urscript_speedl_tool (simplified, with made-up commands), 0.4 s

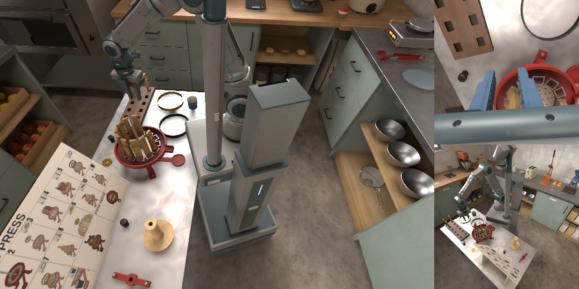R -340 613 718, 0 100 -1, 97 0 -22, 28. Base. Camera 840, 1 80 61, 100 -1 0

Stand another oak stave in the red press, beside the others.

speedl(in_tool([0.187, -0.145, 0.025, 0.00, 0.01, -0.13]), a=5)
rq_move(190)
set_base([0.000, 0.000, 0.000])
